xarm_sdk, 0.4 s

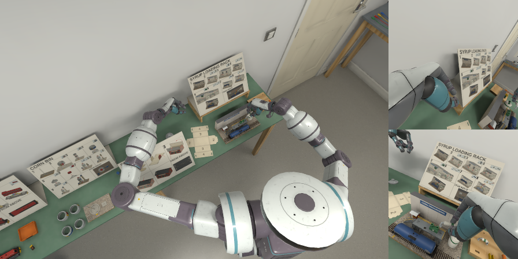R 704 -92 1004, -4 28 -96, 86 49 11, 0, tips 21 46 153, 24 73 155, 9 55 79. L 719 358 1121, 0 -71 -71, -100 0 0, 0, tips 22 -44 153, 24 -72 155, 9 -55 93. Base. Camera -37 319 2392, 43 -1 -90, -10 -99 -4
right.set_servo_cartesian([703.5, -92.0, 1003.6, 173.2, -15.2, 121.4])
right.set_gripper_position(0)
right.move_thumb(21.3, 45.9, 152.5)
right.move_index(24.0, 72.9, 154.5)
right.move_middle(9.0, 54.9, 78.8)
left.set_servo_cartesian([719.3, 358.1, 1120.6, 180.0, -45.0, -90.1])
left.set_gripper_position(0)
left.move_thumb(21.9, -43.6, 153.4)
left.move_index(24.3, -72.3, 155.2)
left.move_middle(8.7, -54.7, 92.8)
base.move(0.0, 0.0, 0.0)

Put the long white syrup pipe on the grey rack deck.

right.set_servo_cartesian([705.2, -81.5, 989.2, 173.3, -15.8, 121.9])
right.set_gripper_position(2)
right.move_thumb(22.5, 55.3, 149.5)
right.move_index(25.9, 62.6, 151.2)
right.move_middle(9.0, 54.9, 78.7)
left.set_servo_cartesian([719.8, 358.2, 1120.3, 179.9, -45.0, -90.1])
left.move_thumb(21.8, -43.6, 153.4)
left.move_index(24.4, -72.2, 155.2)
left.move_middle(8.7, -54.7, 92.9)
base.move(0.2, 0.1, 0.0)
